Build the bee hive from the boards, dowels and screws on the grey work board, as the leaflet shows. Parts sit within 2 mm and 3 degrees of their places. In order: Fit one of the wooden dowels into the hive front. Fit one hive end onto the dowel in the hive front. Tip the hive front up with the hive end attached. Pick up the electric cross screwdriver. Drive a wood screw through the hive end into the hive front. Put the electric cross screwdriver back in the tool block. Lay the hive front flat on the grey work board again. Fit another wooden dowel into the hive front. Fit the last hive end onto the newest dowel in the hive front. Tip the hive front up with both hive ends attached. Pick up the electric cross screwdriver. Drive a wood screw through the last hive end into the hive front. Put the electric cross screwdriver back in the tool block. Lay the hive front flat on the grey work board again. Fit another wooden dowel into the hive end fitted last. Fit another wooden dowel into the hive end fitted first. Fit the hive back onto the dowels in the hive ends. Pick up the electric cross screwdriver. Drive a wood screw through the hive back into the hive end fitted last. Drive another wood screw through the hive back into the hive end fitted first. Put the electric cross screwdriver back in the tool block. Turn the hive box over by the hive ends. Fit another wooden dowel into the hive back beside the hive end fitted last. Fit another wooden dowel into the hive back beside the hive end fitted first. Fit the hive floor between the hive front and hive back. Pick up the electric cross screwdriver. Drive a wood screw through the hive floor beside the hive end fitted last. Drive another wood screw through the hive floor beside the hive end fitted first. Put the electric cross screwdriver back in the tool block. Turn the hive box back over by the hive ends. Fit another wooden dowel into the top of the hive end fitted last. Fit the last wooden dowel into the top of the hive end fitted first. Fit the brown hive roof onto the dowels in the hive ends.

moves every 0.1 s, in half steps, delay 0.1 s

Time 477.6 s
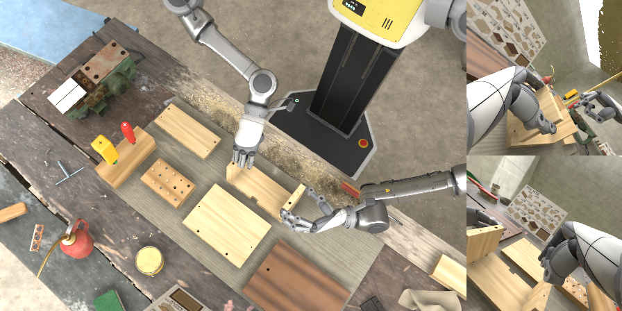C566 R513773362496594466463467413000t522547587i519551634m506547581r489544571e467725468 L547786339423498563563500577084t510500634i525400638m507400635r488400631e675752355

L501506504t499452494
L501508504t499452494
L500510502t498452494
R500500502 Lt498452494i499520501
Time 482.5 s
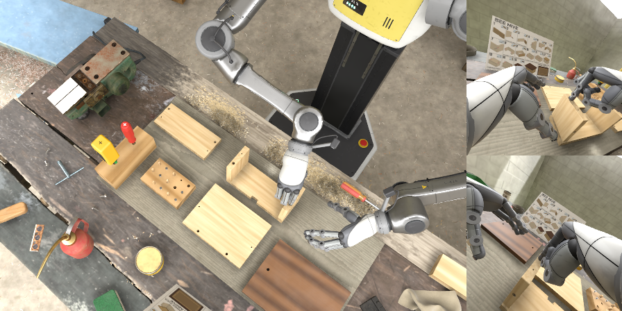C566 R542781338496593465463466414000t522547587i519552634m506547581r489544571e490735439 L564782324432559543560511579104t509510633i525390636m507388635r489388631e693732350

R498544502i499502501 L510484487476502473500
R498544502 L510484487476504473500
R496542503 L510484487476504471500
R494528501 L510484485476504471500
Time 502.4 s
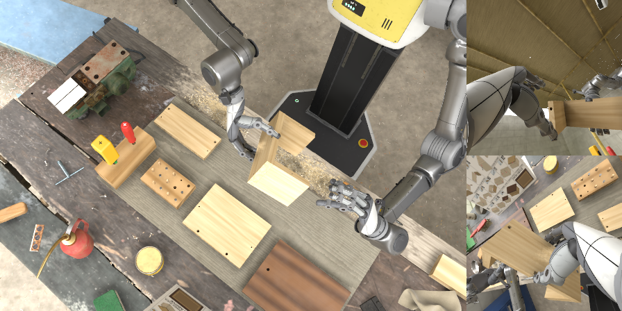C566 R522747364584536460451582470074t512510634i525600636m507601635r489601631e459697474 L560744331405495531495600503103t509509633i525392636m507388635r489388631e658777379

R505518495500482530500t503548487 L503522508524470495500
R505518495500482532500t503548487 L503520508523470493500
R505518495500482532500t503548487 L503520508523472493500
R505516493500482530500t503548487 L503520508524472495500
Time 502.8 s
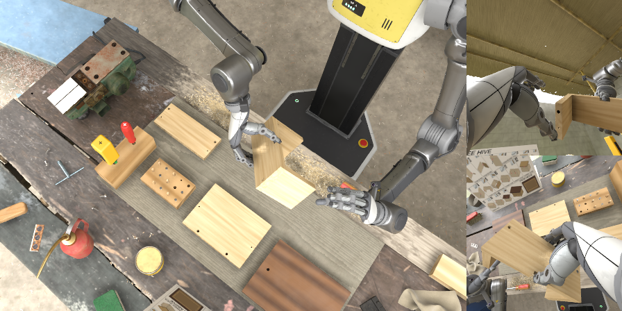C566 R523752362578556472437568462074t512510634i525600636m507601635r489601631e461694467 L560749330400496509498598520103t509509633i525392636m507388635r489388631e661784395

R505518493500482530500t503548487 L503520506524472495500
R505518495500482532500t503548487r500492501 L503520506523472493500
R505518495500482532500t503548487 L501520508523472493500
R507518495502482530500t503548487e517490461 L501520508523470493500
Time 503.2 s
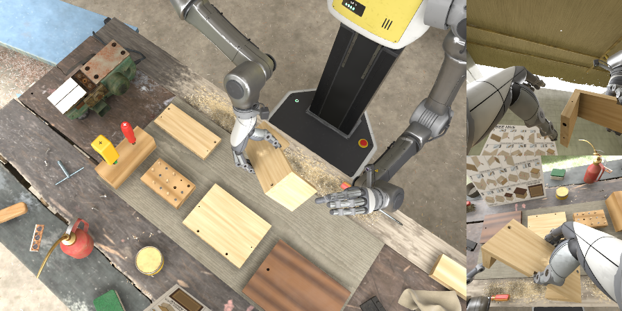C566 R523758361563576484428550451074t512510634i525600636m507601635r489601631e465693457 L560755330401503485497592539103t509509633i525392636m507388635r489388631e658789416

R507518495500482530500t503548487e519488459 L503520506525472493500
R507520495500480532500t503548487r500493500 L503520506525474493500
R507520495500480532500t503548487 L501522504527478492500
R507518495500482532500t503548487 L500524500529490490500
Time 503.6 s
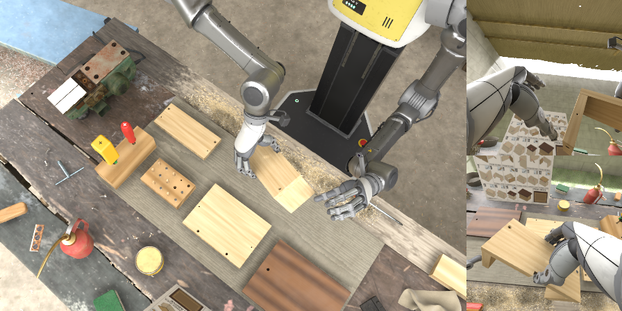C566 R524764360545589493426532440074t512510634i525600636m507601635r489601631e469691449 L560760330406513467492583555103t509509633i525392636m507388635r489388631e651789432

R508520497500482532500t503548487r500492500 L504526499531504490500
R509520495500482532500t503548487 L506526497529514490500
R511520494500482530500t503548487 L505524495529520490500
R509520495500482530500t503548487m499484498 L505522493527524490500
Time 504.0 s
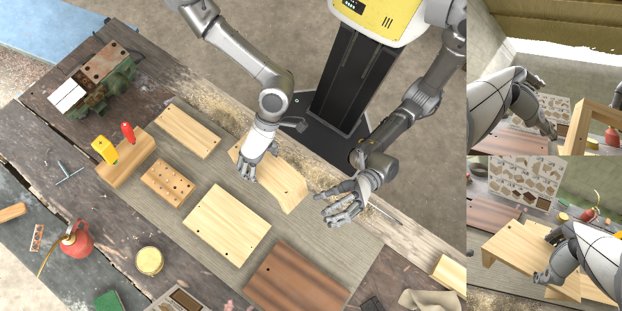C566 R524769358523597497430514430074t512510634i525600636m507601635r489601631e474691441 L561767330407527476501569572103t509509633i525392636m507388635r489388631e664788422

R508524497500482530500t503548487 L505522495527524492500
R506534499501486526500t503549487e526510466 L504524497527524492500
R504540501500490518500t503549487m500485499e521520475 L502522498527524490500
R502532502501494508500t503549487e511520489 L501522496527524490500
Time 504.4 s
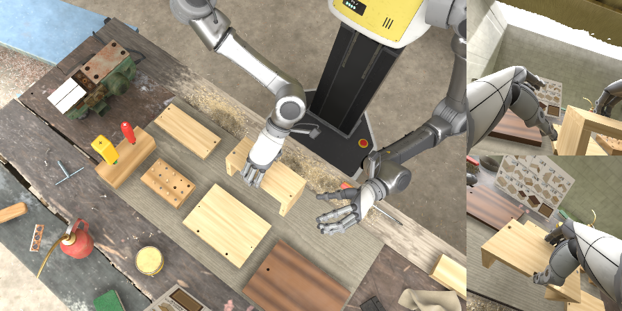C566 R525775357504600500436502423074t512509634i525600636m506600635r489601631e478693435 L561772330406534497516554582103t509509633i525392636m507388635r489388631e678783407

R500518502500498502500t503549487e505514495 L501522496527524490500
R501508504t503549487e502508498 L501526496527524490500
Rt503549487 L501524496527524490500
Rt503549487 L501524496527524490500
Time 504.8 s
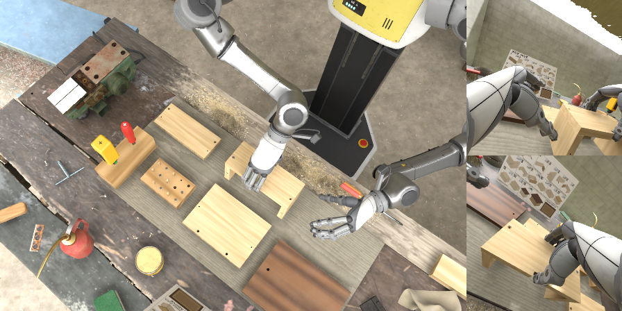C566 R525781357500600500438500421074t512509634i525600636m507600635r489601631e479696434 L561778329410538521535534587103t509509633i525392636m507388635r489388631e690770385

Rt503549487 L499522496527524490500
Rt503549487 L499526496527524490500
Rt503549487 L498526498527524490500
Rt503549487 L485526508523520491500
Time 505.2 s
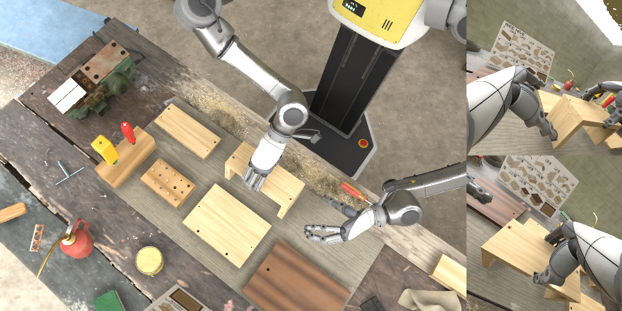C566 R525781357500600500438500421074t512509634i525600636m507600635r489601631e479696434 L561785329419536547554510584103t509509633i525392636m507388635r489388631e692749360

Rt503549487 L474524520515514494500
Rt503549487 L475516521508508497500
Rt503549487 L480508519
Rt503549487 L489502511
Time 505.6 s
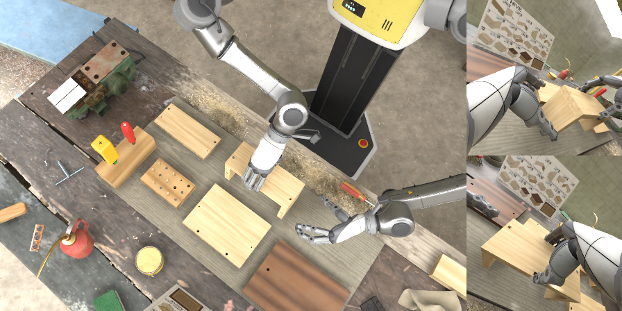C566 R525781357500600500438500421074t512509634i525600636m507600635r489601631e479696434 L557790332425533558561500579103t509509633i525392636m507388635r489388631e686746354

Rt503549487
Rt503549487
Rt503549487
Rt503549487
Rt503549487
R499494504t503549487 L499498506
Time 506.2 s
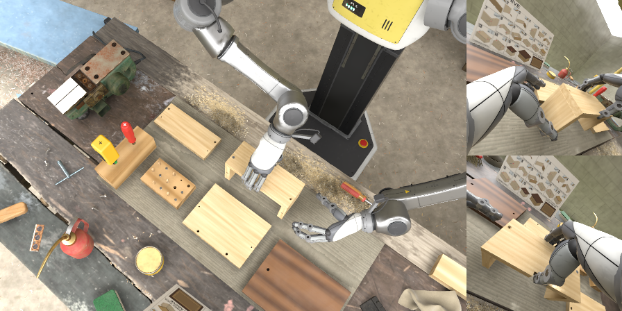C566 R525781357500600500438500421074t512509634i525600636m507600635r489601631e479696434 L556791333425533558561500579103t509509633i525392636m507388635r489388631e686746354

R497494504t503549487 L497498506
R497494504t503549487 L499496506
Rt503549487
Rt503549487
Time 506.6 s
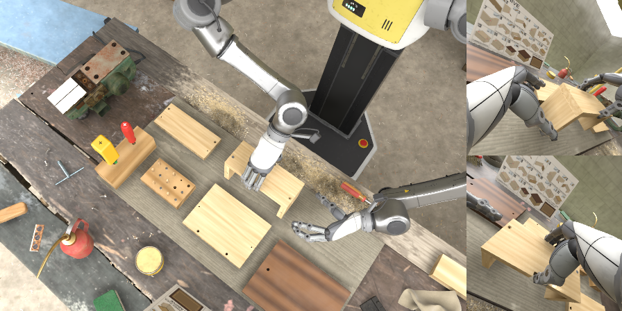C566 R524781358500600500438500421074t512509634i525600636m507600635r489601631e479696434 L556791333425533558561500579103t509509633i525392636m507388635r489388631e686747355

Rt503549487
R499498504t503549487 L497500504
R500508502500500498500t503549487 L487504510500502500500
R500516502t503549487 L478506515500504500500
R500518502500500498500t503549487 L474508518
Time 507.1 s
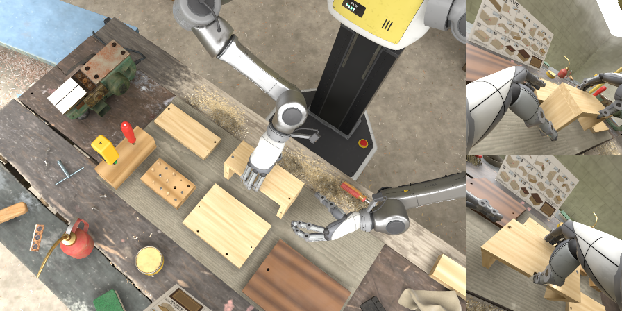C566 R524782357501600500438501421074t512509634i525600636m507600635r489601631e479698434 L554791334426533559562500579103t509509633i525392636m507388635r489388631e684748354

R498516502t503549487 L476508519
R501512504t503549487 L479508521
R501508504500500500500t503549487 L479508521
Rt503549487 L481506521
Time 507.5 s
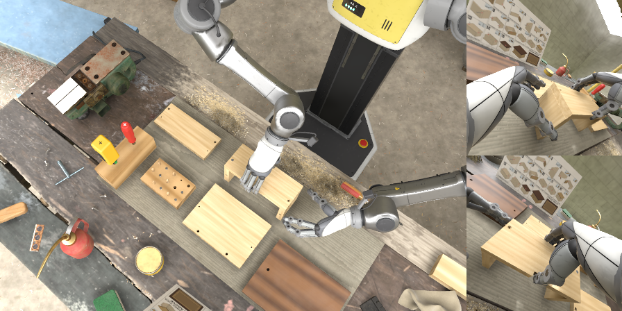C566 R524786357501600500438501421074t512509634i525600636m507600635r489601631e479700434 L550793337426533559563500578103t509509633i525392636m507388635r489388631e681750355

Rt503549487 L482506518
R501498504t503549487 L482506516
Rt503549487 L484504514
Rt503549487 L491502509
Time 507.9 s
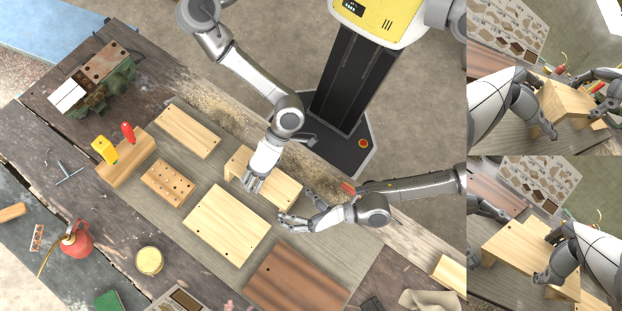C566 R524787357501600500438501421074t512509634i525600636m507600635r489601631e479701434 L545795341426533559562500578103t509509633i525391636m507388635r489388631e677755357

Rt503549487 L497500506i500497499
Rt503549487 Li500496499
R500498502t503549487
Rt501536494i499480500m500489500r500494500 Lt500497500m500502500r500503500
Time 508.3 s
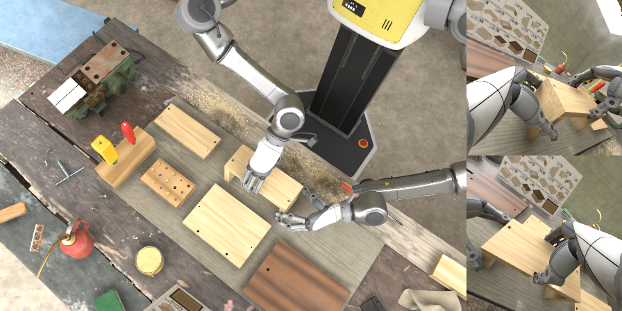C566 R524787357501600500438501421074t512509634i525600636m507600635r489601631e479701434 L544796342426533559562500578104t509509633i525389635m507388635r489388631e677755357

Rt500511500i500494501m500497500r500498500 Lt501494501m500505500r500505500
Rt500499500i500501500m500501500r500501500 Lt501495500r500505500
Lt501496500m500505500r500505500
Ri500501500m500501500r500501500 Lt501497500m500505500r500505500
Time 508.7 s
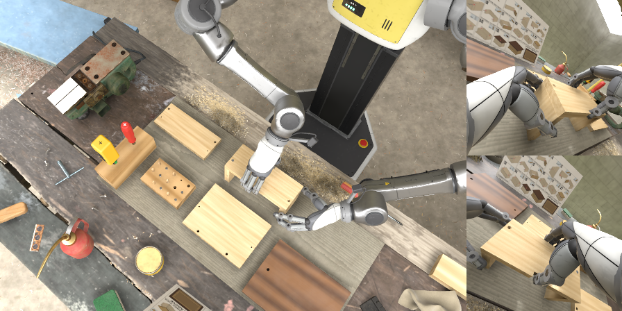C566 R524787357501600500438501421078t511507634i525601636m507601635r489601631e479701434 L544796342426533559562500578097t510504634i525387635m507393635r489393631e677755357

Rt500501500i500501500m500501500r500501500 Lt500502500m500505500r500506500
Rt500498499i500503500m500503500r500504500 Lm500505500r500506500
Rt499495499i500507500m500507500r500507500 Lm500505500r500506500
Rt499490499i500509499m500509500r500509500 Lm500505500r500501500
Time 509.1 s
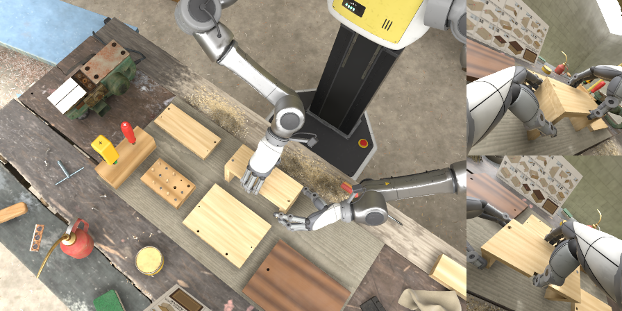C566 R524787357501600500438501421082t511506634i525604636m507604635r489604631e479701434 L544796342426533559562500578096t509505634i525387635m507399635r489399631e677755357

Rt498488500m500508500r500508500 Lm500505500r500499500
Rt498489500m500504500 Lt500488502i500507502m500502500
Rt499493500 Lt501468502i499518504m500507500r500501500
Lt503451497i499527504m500513499r500504501
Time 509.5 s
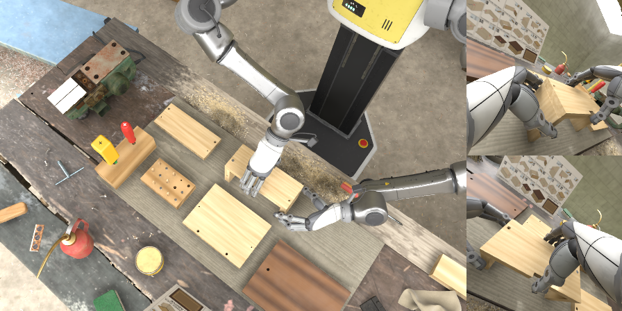C566 R524787357501600500438501421104t509492633i525612635m507613635r489613631e479701434 L544796342426533559562500578092t510503634i525391636m507400635r489399631e677755357

Lt502452496i499524503m500518498r500508501
R498492502 Lt502453495m499519498r500510501
R499472504t500501500e498478500 Lt502453495i499521502r500509500
R493452505e493462505 Lt502453495
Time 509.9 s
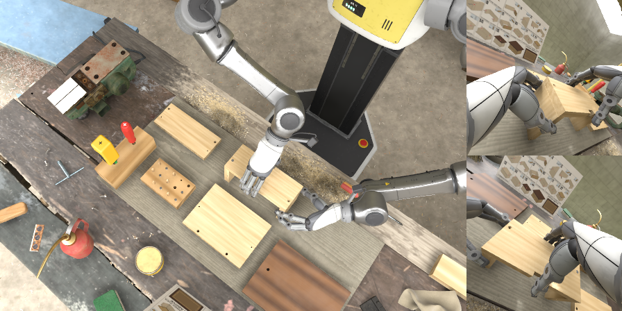C566 R524786357501600500438501421104t509490633i525612635m507613635r489614631e479700434 L544796342426533559563500578086t510500635i525396637m507400636r489399632e677755357

R471444508e481456521 Lt502452495
R443450512e470460534 Lt502452495i499519502
R417458515r500499500e460464552 Lt501452495
R402468519e458466562 Lt501452495
